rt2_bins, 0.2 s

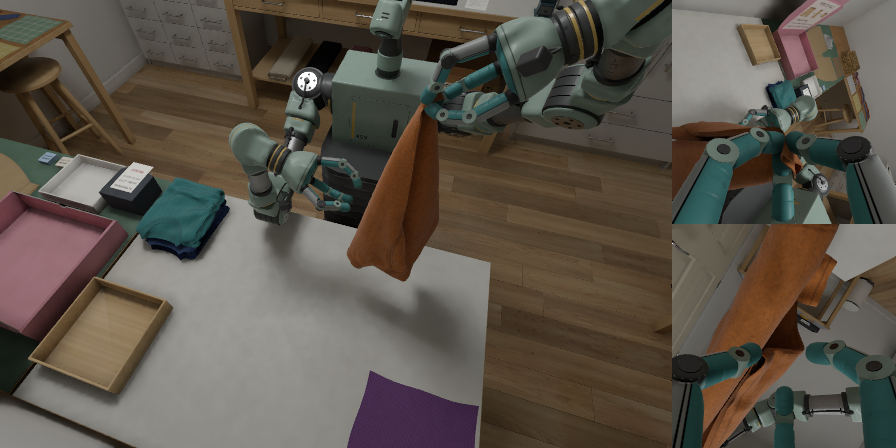R 439 6 297, 8 95 -31, -100 7 -6, 45, tips 0 -31 146, 27 15 146, -26 16 146. L 486 126 581, 18 -80 -57, 12 -56 82, 0, tips 0 9 143, 6 -3 143, -4 -4 141. Base. Camera 911 119 863, -56 -17 -81, -28 96 0

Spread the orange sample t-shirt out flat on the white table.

0 129 142 122 128 128 128 174 128 128 128 128 128 128 128 128 128 128 128 128 128 128 128 214 128 128 128 128 128 128 128 128 128 128 128 128
